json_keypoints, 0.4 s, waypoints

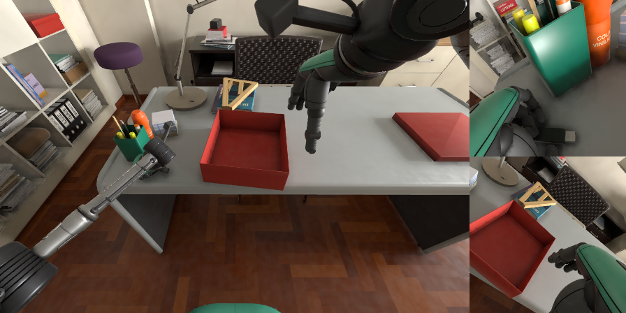R 414 -117 326, 0 0 -100, 100 0 0, 96, tips 15 -12 123, 21 106 124, 4 106 125, -13 107 122, -28 104 102. L 570 285 -4, 27 -5 -96, -17 -98 0, 20, tips 17 -23 106, 17 -71 107, 6 -43 75, -10 -40 66, -22 -39 59. Camera 150 0 522, 68 0 -73, 0 -100 0
{"right": {"points": [414.4, -116.7, 445.9, 356.4, -116.7, 325.9, 472.4, -116.7, 325.9], "thumb": [14.9, -12.0, 123.1], "index": [21.1, 105.6, 124.2], "middle": [3.9, 106.3, 125.3], "ring": [-12.6, 106.7, 121.6], "little": [-28.1, 104.3, 102.2]}, "left": {"points": [537.7, 291.3, 111.1, 566.2, 265.8, -4.4, 573.1, 304.9, -4.5], "thumb": [16.9, -22.7, 105.8], "index": [17.2, -71.4, 107.2], "middle": [6.1, -43.5, 74.6], "ring": [-10.2, -40.1, 66.1], "little": [-21.7, -38.7, 59.1]}}

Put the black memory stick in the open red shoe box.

{"right": {"points": [414.8, -116.5, 445.6, 356.7, -116.5, 325.6, 472.7, -116.5, 325.5]}, "left": {"points": [537.5, 291.7, 109.5, 566.3, 269.1, -6.0, 572.2, 302.5, -6.1], "thumb": [17.0, -26.7, 106.8], "index": [17.2, -65.9, 107.3], "middle": [6.1, -43.5, 75.0], "ring": [-10.2, -40.1, 66.7], "little": [-21.3, -38.6, 58.3]}}
